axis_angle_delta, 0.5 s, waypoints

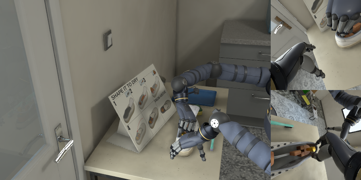R 517 180 107, 22 20 -95, -65 76 1, 16, tips 15 26 124, 14 70 126, 6 43 74, -10 40 66, -22 39 60. L 491 333 111, 0 -2 -100, -99 14 0, 96, tips 15 13 123, 21 -106 124, 4 -106 125, -13 -107 122, -28 -105 102. Camera 485 1271 905, 19 -86 -47, -98 -20 -4

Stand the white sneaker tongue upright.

right position: -0.9 -2.0 3.8; rotation: 0.33 0.42 -0.85 5.6; gripper: 2.9; thumb: 0.0 -0.9 0.0; index: 0.1 0.7 0.0; middle: 0.0 0.0 0.0; ring: 0.0 0.0 0.0; little: 0.0 0.0 0.0
left position: 0.0 0.0 0.0; thumb: 0.0 -0.1 0.0; index: 0.0 0.1 0.0; middle: 0.0 0.1 0.0; ring: 0.0 0.1 0.0; little: 0.1 0.1 0.1
